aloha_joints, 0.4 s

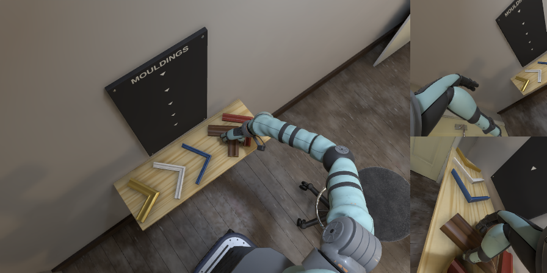R joints 20 55 -36 68 106 -45 -41, 451 -399 19, -1 0 -100, 78 62 -1, 50, tips 13 8 105, 18 70 105, 4 71 105. L joints 124 84 -56 123 -115 130 -155, 283 193 638, 0 0 -100, -100 0 0, 81, tips 13 10 103, 18 -89 104, 3 -89 105. Torso joints 372. Base. Camera 267 -30 1235, 22 -24 -95, -75 -66 0
[2.171, 1.472, -0.981, 2.149, -2.004, 2.271, -2.705, 1.00, 0.013, 0.010, 0.103, 0.018, -0.089, 0.104, 0.003, -0.089, 0.105, 0.340, 0.955, -0.625, 1.189, 1.843, -0.778, -0.715, 0.62, 0.013, 0.008, 0.105, 0.018, 0.070, 0.105, 0.004, 0.071, 0.105, 0.372, 0.000, 0.000, 0.000]

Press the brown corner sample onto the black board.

[2.171, 1.472, -0.981, 2.149, -2.004, 2.272, -2.705, 1.00, 0.013, 0.010, 0.103, 0.018, -0.089, 0.104, 0.003, -0.089, 0.105, 0.340, 0.938, -0.622, 1.165, 1.842, -0.773, -0.738, 0.62, 0.013, 0.008, 0.105, 0.018, 0.070, 0.105, 0.004, 0.071, 0.105, 0.372, 0.000, 0.000, 0.000]
